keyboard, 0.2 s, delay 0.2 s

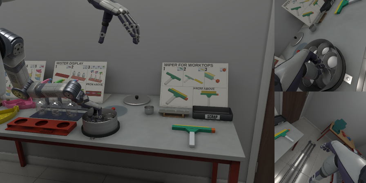R -63 75 734, 0 100 0, 98 0 -20, 96, tips 15 -12 123, 21 106 124, 4 106 125, -13 107 122, -28 104 102. L -240 534 1069, -2 100 -7, -76 -6 -65, 0, tips 14 -39 124, 24 -53 125, 6 -55 125, -10 -43 56, -22 -42 51. Base. Camera 583, -1 33 95, 100 4 0

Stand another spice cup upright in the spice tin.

L> d9 r24 w6 e1 l1 z26 thumb 1 5 0 index 0 -5 0 middle 0 -5 0 ring 0 0 2 little 0 1 4
